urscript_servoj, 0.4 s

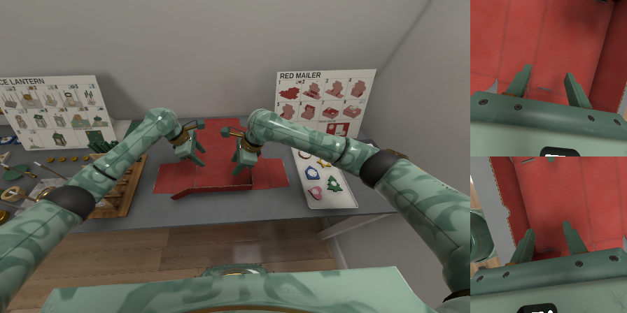R joints 66 25 -71 97 97 -91 2, 471 -18 93, 0 38 -93, 100 -1 0, 48. L joints 53 26 -48 84 97 -101 -18, 532 108 71, 1 -42 -91, -100 -2 0, 57. Torso joints 295. Base. Head -3 53. Camera 157 -3 571, 60 -3 -80, -5 -100 0
servoj([1.1439, 0.4351, -1.2426, 1.6916, 1.6870, -1.5834, 0.0323]) # right
rq_move(143) # right
servoj([0.9311, 0.4483, -0.8310, 1.4680, 1.7005, -1.7641, -0.3207]) # left
rq_move(123) # left
set_torso([0.295])
set_base([0.000, 0.000, 0.0000])
set_head([-0.0517, 0.9301])

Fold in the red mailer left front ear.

servoj([1.1261, 0.3222, -1.2533, 1.5399, 1.6291, -1.5414, -0.0274]) # right
servoj([0.9288, 0.7077, -0.8873, 1.8550, 1.8371, -1.9049, -0.0509]) # left
rq_move(175) # left
